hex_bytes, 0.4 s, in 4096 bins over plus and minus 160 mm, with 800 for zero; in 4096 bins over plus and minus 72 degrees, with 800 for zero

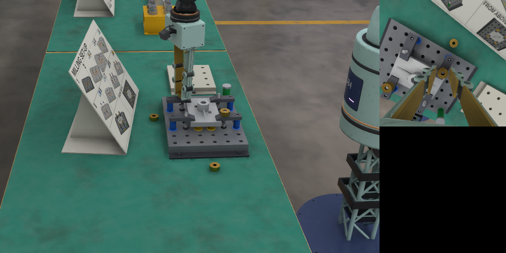R 5 805 1614, 0 100 0, -46 0 89, 37. Camera 904, 2 50 86, 100 -3 0

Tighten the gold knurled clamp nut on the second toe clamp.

7FA8057F48017FD418C97
